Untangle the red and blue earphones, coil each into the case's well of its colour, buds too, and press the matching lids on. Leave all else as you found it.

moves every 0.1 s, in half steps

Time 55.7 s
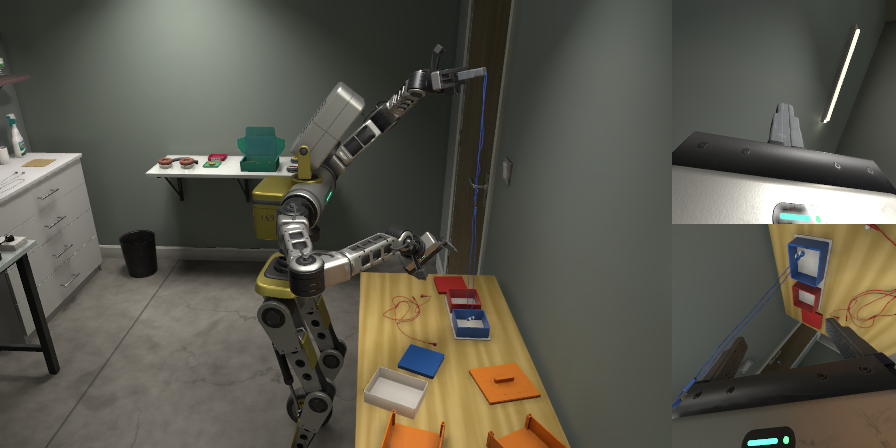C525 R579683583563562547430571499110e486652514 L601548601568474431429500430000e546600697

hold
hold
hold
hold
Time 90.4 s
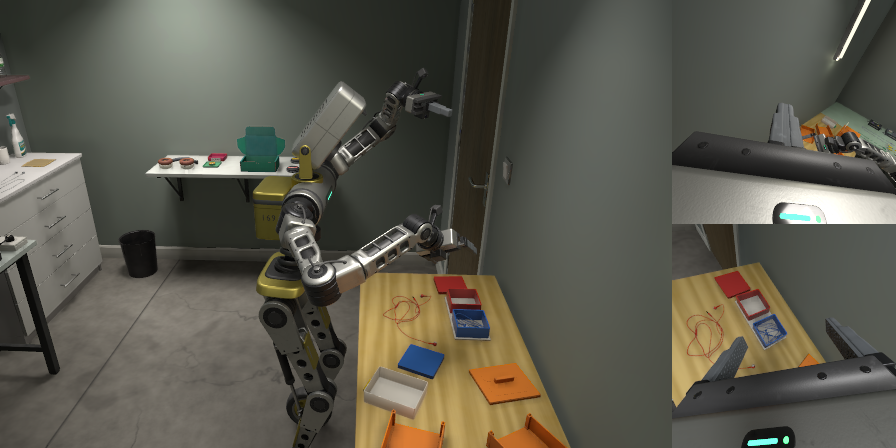C525 R588673577561563549579459454110e494659516 L589581634565511425424501435000e547618734

R500500500513514510500 L542438476479492485500e512488468
L540452475482494487500
R500500500500500500500 L538464476487496487500
R500500500 L537476477491496492500
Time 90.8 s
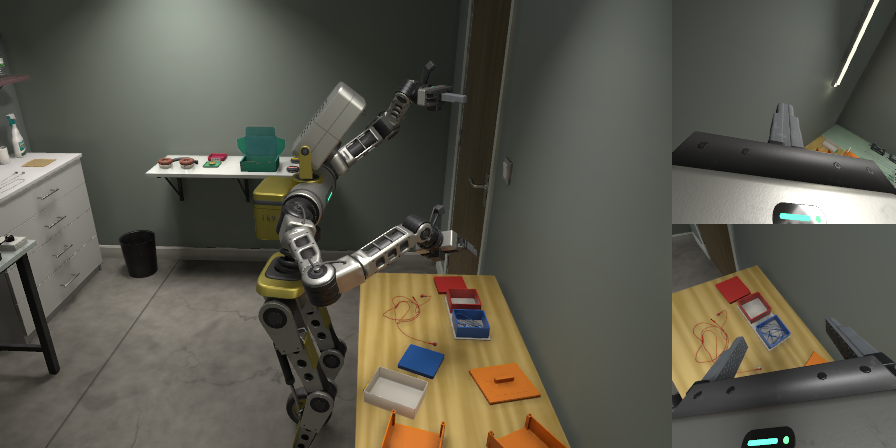C525 R588673577561563548578462451110e494660516 L597572629568498426426500432000e550616727

L533486480494496494500
L523492485496498495500
L512496491
L505498496498500499500
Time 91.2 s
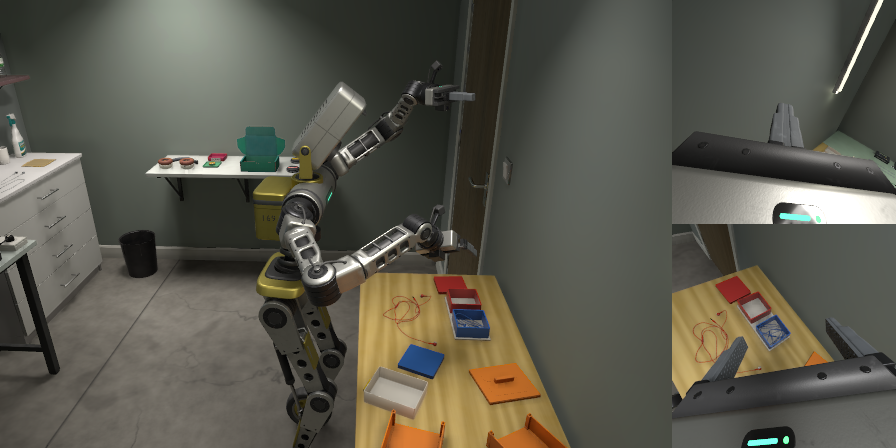C525 R588673577561563549578462451110e494660516 L602570625569493428427500431000e552616722

hold
hold
hold
L499508502502500501514
L496518502502500504500
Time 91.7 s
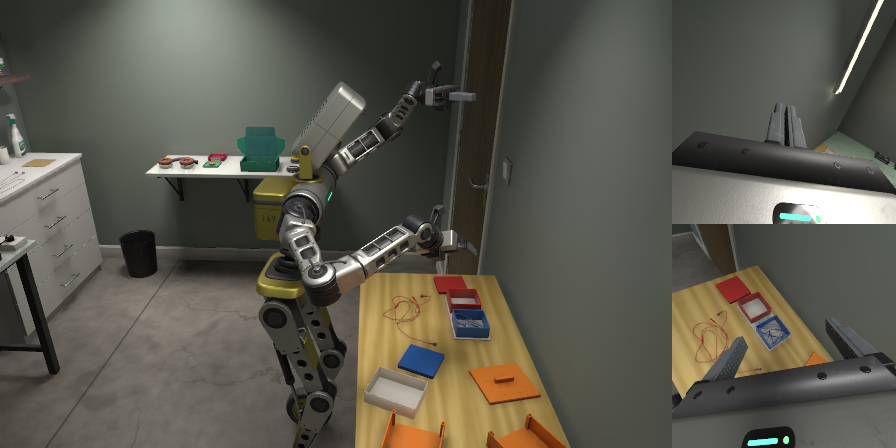C525 R588673577561563549578462451110e494660516 L602570625569493428427500431014e552616722

L494536503508500507500
L491552504511500509500
L488572505515500514500e494508522
L485590505518502517500e494512526
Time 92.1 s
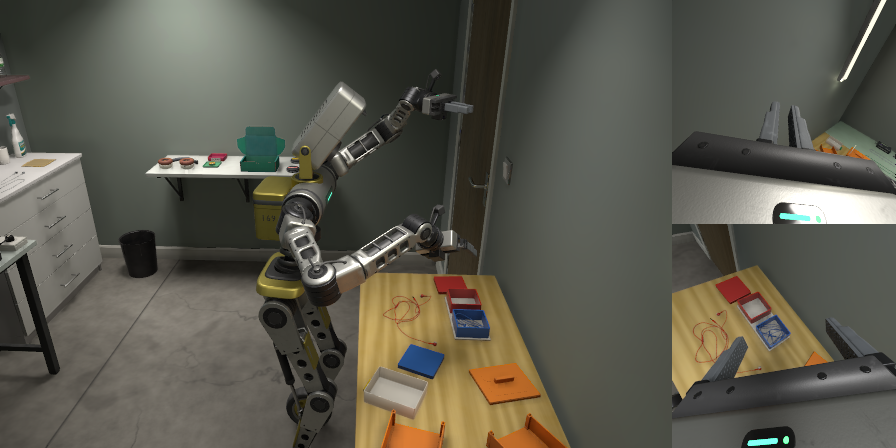C525 R588673577561563549578462451110e494660516 L600581626569503428428500431014e551618726

L480604507521502519500e495516525
L479612508525500521500e497518521
L479614508525500524500e499516518
L477614507524502523500e500516516
